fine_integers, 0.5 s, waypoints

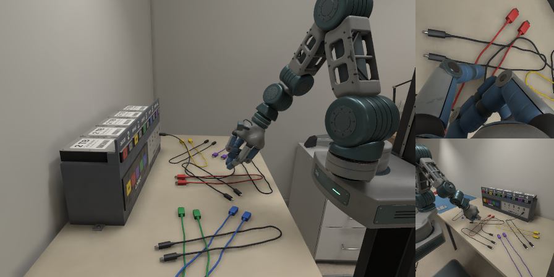R 423 -121 75, 52 -1 -86, -4 -100 0, 9, tips 0 -14 157, -23 0 96, 0 14 158, 16 0 126. Base. Camera 574 665 434, -9 -94 -33, -100 8 3
42298,-12073,7467,30202,-567,8431,860,0,-1400,15717,-2289,0,9574,0,1360,15773,1594,0,12553,0,0,0

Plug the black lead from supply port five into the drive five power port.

41459,-13640,7114,28376,-6144,8491,843,0,-1406,15715,-2369,0,9715,0,1418,15697,2041,0,12021,-9,0,-1
